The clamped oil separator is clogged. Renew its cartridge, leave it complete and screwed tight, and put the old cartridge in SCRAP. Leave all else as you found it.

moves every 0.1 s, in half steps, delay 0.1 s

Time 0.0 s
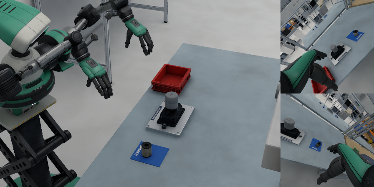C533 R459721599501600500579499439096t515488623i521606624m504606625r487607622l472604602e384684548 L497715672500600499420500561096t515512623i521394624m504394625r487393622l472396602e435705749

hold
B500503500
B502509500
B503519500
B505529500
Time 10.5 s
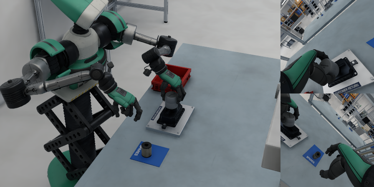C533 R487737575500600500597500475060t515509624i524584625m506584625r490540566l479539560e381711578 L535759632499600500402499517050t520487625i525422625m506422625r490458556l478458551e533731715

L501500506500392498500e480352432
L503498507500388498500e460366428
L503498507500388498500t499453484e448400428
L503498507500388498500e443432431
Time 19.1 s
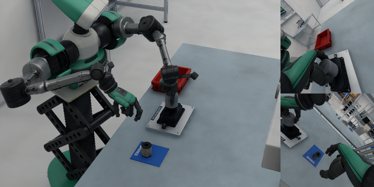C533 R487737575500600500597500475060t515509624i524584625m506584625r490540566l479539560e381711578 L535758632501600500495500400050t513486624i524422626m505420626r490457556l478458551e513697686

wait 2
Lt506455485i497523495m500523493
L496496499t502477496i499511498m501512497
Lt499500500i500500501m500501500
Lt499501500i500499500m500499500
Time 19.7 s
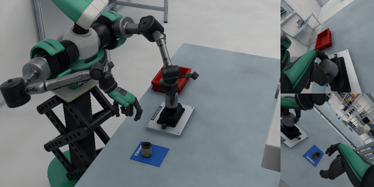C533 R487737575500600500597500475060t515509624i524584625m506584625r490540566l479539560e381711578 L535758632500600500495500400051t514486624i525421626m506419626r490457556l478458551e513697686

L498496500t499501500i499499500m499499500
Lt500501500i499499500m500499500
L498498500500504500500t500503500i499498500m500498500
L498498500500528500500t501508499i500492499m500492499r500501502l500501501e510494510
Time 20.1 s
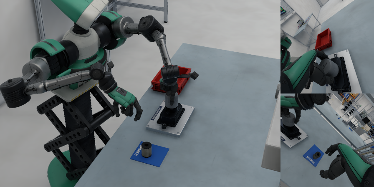C533 R487737575500600500597500475060t515509624i524584625m506584625r490540566l479539560e381711578 L534758632500600500495500400056t513489624i524418626m505417626r490457556l478458551e513697686

L500500502500556500500t501505500i499492499r500502506l501503503
L501500504500582500500t501502500i500496499m501497499r500501504l501502506e513456535
L501500504502598500500t501499500i500502500m501502500r500503504l500501504
L500498502502608500500t501498500m501504500r500502504l500500502
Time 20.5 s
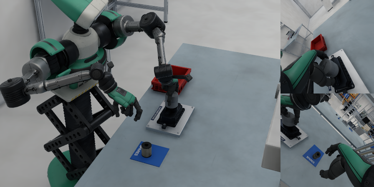C533 R487737575500600500597500475060t515509624i524584625m506584625r490540566l479539560e381711578 L534758632500600500454500411069t514494624i524411625m506410625r490459561l479460555e516690693

L500498502500610500500m500503500l500500502
L500500502500608500500i500501500
L499502504502608500500r500499502
L498502502502608500500l501500502e533486587
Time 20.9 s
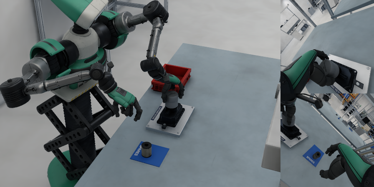C533 R487737575500600500597500475060t515509624i524584625m506584625r490540566l479539560e381711578 L534758632500600500405500469064t515493624i524414625m506414625r490461564l478460558e522683708

L498500502500610500500
L498500502500610502500e534506599
L500500502502610502500
L499502504502608502500
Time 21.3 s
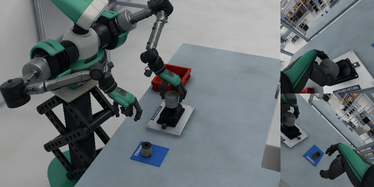C533 R487737575500600500597500475060t515509624i524584625m506584625r490540566l479539560e381711578 L534757632500600500410500544064t515492624i524414625m506414625r490460566l479460559e528684727

L499504504500606502500e524538579
L502500500500600502500
L502500500500592502500
L502500498500588502500
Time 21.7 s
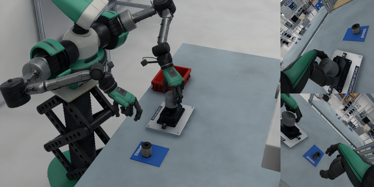C533 R487737575500600500597500475060t515509624i524584625m506584625r490540566l479539560e381711578 L534757633501600501463500593064t515492624i524414625m506414625r490460566l479460559e533692740

Re502500500 L502502500500588502500e525578509
L502502500502590502500e524596491
L502502502502596502500e519592469
L502500502502606502500
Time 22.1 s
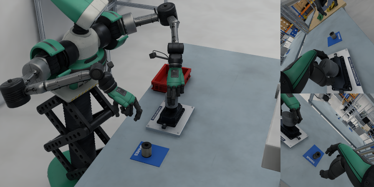C533 R487737575500600500597500475060t515509624i524584625m506584625r490540566l479539560e381711578 L534757633500600501524499597064t515492624i524414625m506414625r490460566l479460559e537709738

L500502500500610500500
L498498498500608500500
L498498500500596500500e485508409
L500498502502578500500
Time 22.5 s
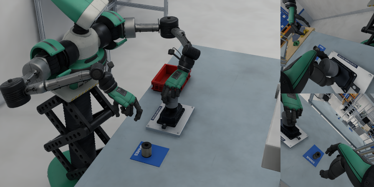C533 R487737575500600500597500475060t515509624i524584625m506584625r490540566l479539560e381711578 L534758633500600500583500555064t515492624i524414625m506414625r490460566l479460559e536715722

L500498502500546500500
L498502500500518500500
L500500500
hold
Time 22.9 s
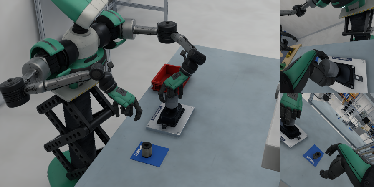C533 R487737575500600500597500475060t515509624i524584625m506584625r490540566l479539560e381711578 L534758633499600499595501530064t515492624i524414625m506414625r490460566l479460559e534715716

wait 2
Lt500494500i500505500m500505500
hold
Lt500495500i500505500m500505500
Lt500500501i500505500m500500501
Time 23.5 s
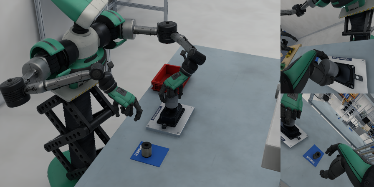C533 R487737575500600500597500475060t515509624i524584625m506584625r490540566l479539560e381710578 L534758633500600500595500530055t515488624i524419625m506418625r490460566l479460559e534715716

Li500501500
Lt501482498i499507499m500508498r500500499l500500499
Lt503465491i498516497m500517495r500500497l500500497
Lt504454484i498524495m499523493
L500498500500486500500r500500497l501500498
L500498500500458500500t505454483i497526494m500525492r500500497l501499498
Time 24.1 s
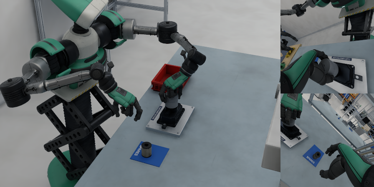C533 R487737575500600500597500475060t515509624i524584625m506584625r490540566l479539560e381711578 L534758633500600500595500531050t515485624i524420625m506419625r490460563l479460557e535715717

L498500500500428498500l501499498e517492573
L500500500500406498500r500500497l500500498
L500500500498396500500l500500498e509476592
L502500500498390500500r500499497l500500498
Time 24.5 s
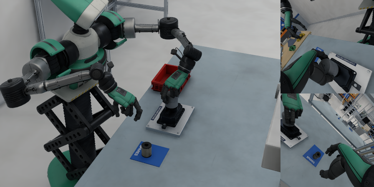C533 R487737575500600500597500475060t515509624i524584625m506584625r490540566l479539560e381711578 L534757633500600501567499574050t515485625i525420625m506419625r490460560l479460554e537713732

L502502500498392500500
L502502500498398500500l500499498
L502502500500402500500r499499499e490448516
L502502500500404500500
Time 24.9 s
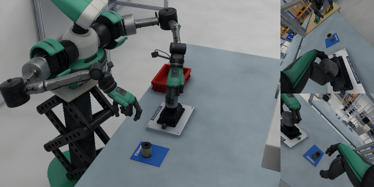C533 R487737575500600500597500475060t515509624i524584625m506584625r490540566l479539560e381711578 L534757633500600500500500600050t515484624i525420625m506419625r490459557l479459552e536704741

Re502500500 L504502501500402498500e496478479
L504502501500398498500r500499499
L504500501500392498500
L504500501500388498500
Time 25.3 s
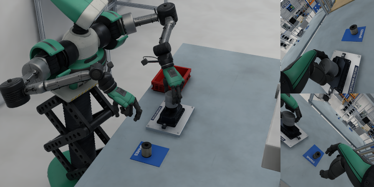C533 R487737575500600500597500475060t515509624i524584625m506584625r490540566l479539560e381711578 L534757632499600500444500583050t516484624i525420625m506419625r490458557l478459551e536701738

L504500501498388498500e481478406
L504500501498388498500e472470404
L504500501500388498500
L504498501500388498500e463492404
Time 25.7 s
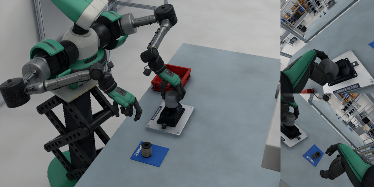C533 R487737575500600500597500475060t515509624i524584625m506584625r490540566l479539560e381711578 L534757632500600499401500511050t517485624i525421625m506420625r490458556l478459551e530695715

L503498503500390498500t502453483m499523493r500499499e453484406
L503496503500390498500e451486416
L502494502500390498500e451498422
L502492502500390500500e452502430
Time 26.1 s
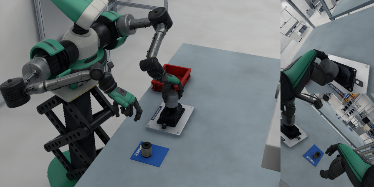C533 R487738575500600500597500475060t515509624i524584625m506584625r490540566l479539560e381711578 L534757632500600500416500446050t515486624i524422625m506420625r490457556l478459551e524694702

L500490502500390500500e454510437
L500490502500402500500e462512449
Re500504500 L498494502500420500500e464510459
L498498500498452500500
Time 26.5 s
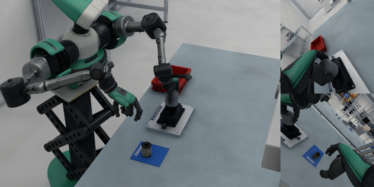C533 R487737575500600500597500475060t515509624i524584625m506584625r490540566l479539560e381710578 L535756632500600500475500403050t514486624i524421625m505420625r490457556l478459551e515695689

hold
hold
L500498500500500500500
hold
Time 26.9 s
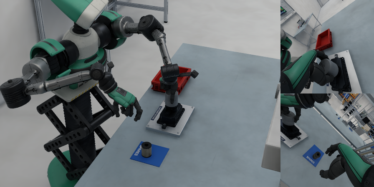C533 R487737575500600500597500475060t515509624i524584625m506584625r490540566l479539560e381711578 L534756632500600500496500400050t514486624i524421625m505420625r490457556l478459551e513696686

hold
Rt500503500i500498500m500498500 L498484500500508500500e492482500
R503500505t500506500i500495500m500495500 L498466500500518500500e491470506
R519502525500498500500i500495500m500495500 L500442502500538500500
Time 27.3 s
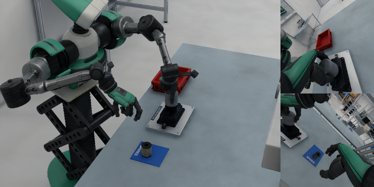C533 R487737575500600500597500475057t515511624i524583625m506583625r490540566l479539560e381711578 L534754632500600500492500400050t514486624i524421625m505420625r490457556l478459551e511693687

R541506550500496500500t499500500i500499500m500499500 L501428506502556502500
R560512574500494500500t500509499i500495500m500495499r500500499l500500499 L515426526502564500500
R568516584500494500500t500501500i500498500m500498500r500500501l501500500 L529438547500562500500
R573516589500494500500t501506500i500496500m500496500r500500499l501500500e579488496 L546464573500546500500
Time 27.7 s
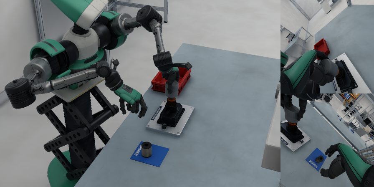C533 R496739586500600500598500478045t515518624i524577625m506577625r490540566l479539559e392710576 L536741635500600500456500410050t514486624i524421625m505420625r490457556l478459551e514681697

R573516589500494500500t500498500i500501500m500501500r500500501l500500501e584486502 L554488589500530500500
R573516587498494500500i500501500m500501500e588484509 L561504597502520500500
R573514587500494498500 L561504597502518500500
R571514587500494498500 L559504598502518500500
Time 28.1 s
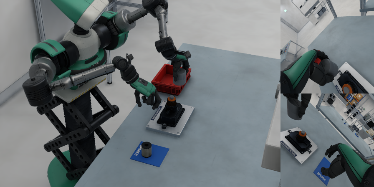C533 R511742604499600500598501482045t515517624i524577625m506577625r490540567l479539560e410707578 L547738652500600500437500422050t514486624i524421625m505420625r490457556l478459551e521675719

R569520586500494500500r500500499 L556510600502520502500
R572514585500494500500 L559504597500520500500
R572514585500494498500 L561506597500520500500
R563514579500496498500 L559504597500520500500
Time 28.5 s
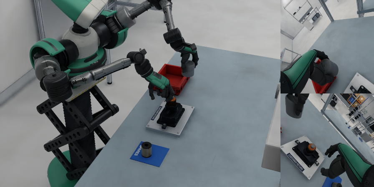C533 R525746621499600500599501486046t515516624i524577625m506577625r490540566l479539560e429707584 L559739672500600500427500432050t514486624i524421625m505420625r490457556l478459551e525678741

R551512566498496498500 L557504596500518500500e506544606
R530506539e536494522 L558504594500518500500e504558603
L560506595502520500500e501570600
L560502595502520500500e496578595
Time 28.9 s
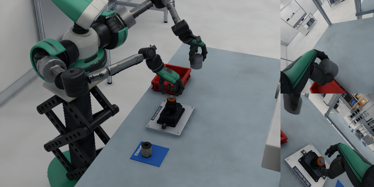C533 R535748633500600500599500489046t515516624i524577625m506577625r490540566l479539560e438706589 L572740692500600499418499443050t514486624i524421625m505420625r490457556l478459551e526689763

L557506596502520500500
L559506597500518498500
L560506595500520498500
L560512595500526500500
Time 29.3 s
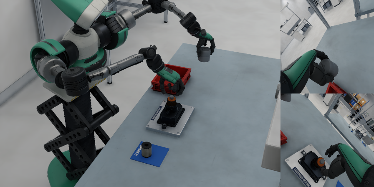C533 R534748633500600500599500489046t515516624i524577625m506577625r490540566l479539560e437706589 L584741712500600500411500455050t514486624i524421625m505420625r490457556l478459551e522703779

L558524592500530500500
L550548582500522498500
L543570568
L529590545
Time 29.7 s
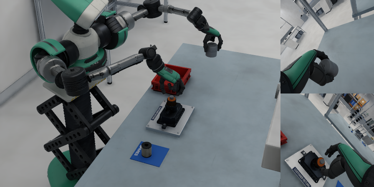C533 R534748633500600500599500489046t515516624i524577625m506577625r490540566l479539560e437706589 L595748730500600500405500470050t514486624i524421625m505420625r490457556l478459551e516715788

L517600526
L506598509500500500500
L500582502
L498550500
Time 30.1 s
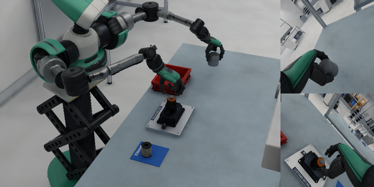C533 R534748633500600500599500489046t515516624i524577625m506577625r490540566l479539560e437706589 L599768735500600500405500470050t514486624i524421625m505420625r490457556l478459551e515718790

hold
hold
hold
hold
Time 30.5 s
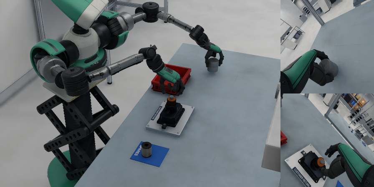C533 R534748633500600500599500489046t515516624i524577625m506577625r490540566l479539560e437706589 L599772735500600500405500470050t514486624i524421625m505420625r490457556l478459551e515719790

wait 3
R502506502t500505500i500494500m500495500
R505514507t500511500i500489500m500489500
R505518507t500501500i500499500m500499500 L500498500
R503516505t500505499i500498499m500498499r500500499l500500498
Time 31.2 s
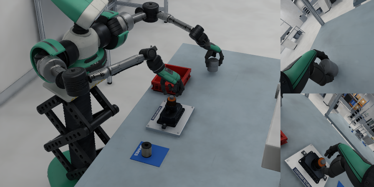C533 R535750634500600500599500489032t515523624i524570626m506570625r490540566l479539560e438707589 L599772735500600500405500470050t514486624i524421625m505420625r490457556l478459551e515719790

R500514500t500502500i500495500m500496500r500500501l501500500
R498514500i500496500m500496500r500500501
R498512500t500502501i500496501m500496501l500500501
R500508500t500503500i500498500m500497500
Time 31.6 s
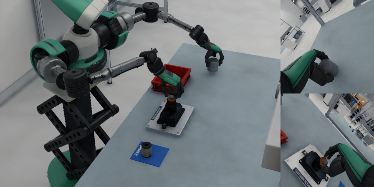C533 R535753634500600500599500489027t515525624i524567626m506568625r490540566l479539560e438709589 L599772735500600500405500470050t514486624i524421625m505420625r490457556l478459551e515719790

R500504500m500498500r500500499l500500499
Rt500507499i500496499m500496499r500500497l501500497
Rt500499500i500499500m500499500r500500499l501500500 Lt506453483m501523493
Rt500499500i500501500m500501500r500500501l500500501
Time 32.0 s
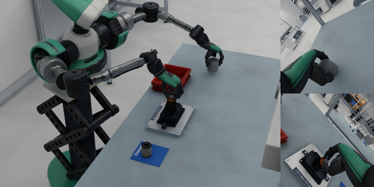C533 R535754634500600500599500489020t515529624i524564625m506564625r490540565l479539559e439709589 L599772735500600500405500470050t514486624i524421625m506420625r490457556l478459551e515719790

Rt500500501i500498500m500498500
Rt500503500i500495500m500495500
Rt500504500
Rt500505500i500495500m500495500
Rt500499500i500495500m500501500
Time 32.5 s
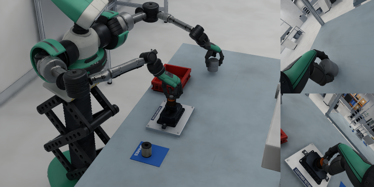C533 R535754634500600500599500489015t515530624i524560625m506561625r490540566l479539560e438709589 L599772735500600500405500470050t515486624i524421625m507420625r490457556l478459551e515719790

Rt500501500i500499500m500499500
Rt500506498i499498499m500497499r500500499l500500499
Ri499499499r500500497l501500497
Ri499498499
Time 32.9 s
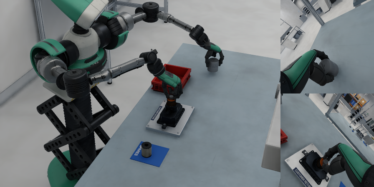C533 R535754634500600500599500489013t515531624i524559626m506560626r490540565l478539559e439709589 L599772735500600500405500470050t515486624i524421625m507420625r490457556l478459551e515719790

R500496500t501506499i500497499m500497499r500500497l501500497
R500492500r500500497
R500480500r500501498l500501498
R497468497i499497499r500501498
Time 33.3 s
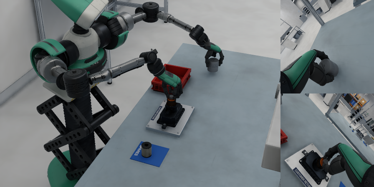C533 R535753634500600500599500489013t515531624i524559625m506560626r490540562l479539556e439709589 L599772735500600500405500470050t515486624i524421625m507420625r490457556l478459551e515719790

R489458477500504500500m500496498l500501499
R475458454502510500500r500501498
R463474425502516500500l500500499
R453496404500518500500t500507498
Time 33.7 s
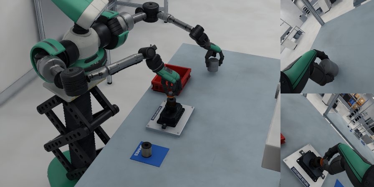C533 R532745628500600500599500484013t516531625i524559625m507560625r490541559l479541554e432706586 L599772735500600500405500470050t515486624i524421625m507420625r490457556l478459551e515719790

R447508393500520502500
R447508393500520502500
R447506395500522502500
R449508395500522500500
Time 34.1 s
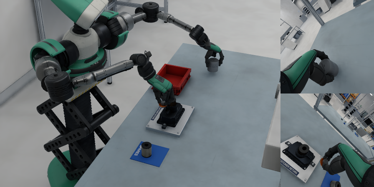C533 R522746606500600500596500471013t515531624i524559625m507560625r490542559l478540554e418708579 L599772735500600500405500470050t515486624i524421625m507420625r490457556l478459551e515719790

R449508393500520500500l500501499e432508483
R449508393500520500500e435504488
R448512397500522502500t500507498i499496499r499501499
R453520404500522500500t500508498
